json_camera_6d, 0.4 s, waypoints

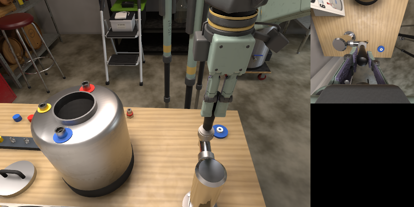R 111 -3 384, 4 72 69, 6 -69 72, 25. Base. Camera 553, -4 -72 -69
{"arm": {"position": [0.111, -0.003, 0.384], "rotation": [-0.997, -0.017, 0.072, 0.063, -0.690, 0.721], "gripper": 0.025}, "base": [0.000, 0.000, 0.000]}

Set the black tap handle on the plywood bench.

{"arm": {"position": [0.111, -0.006, 0.381], "rotation": [-0.983, 0.151, -0.105, -0.180, -0.673, 0.718], "gripper": 0.017}, "base": [0.000, 0.000, 0.000]}
